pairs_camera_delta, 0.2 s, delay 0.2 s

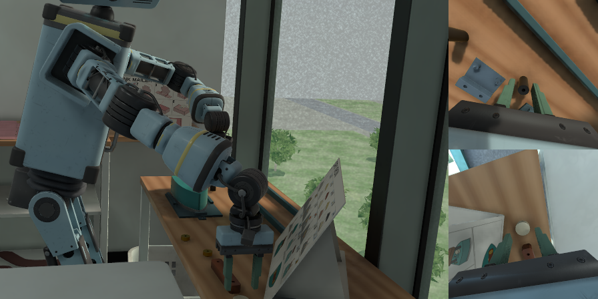R 36 280 1276, -6 98 21, -97 -1 -25, 48. L -38 108 2102, -6 97 21, 70 20 -69, 34. Base. Camera 1394, 6 -97 -21

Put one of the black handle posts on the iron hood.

R: position x=+0 y=+0 z=+0 | L: position x=+0 y=+0 z=+0 rotation rx=+0.0 ry=-0.5 rz=-0.1 grip=-20 | base forward=+0 left=+0 turn_left=+0.0
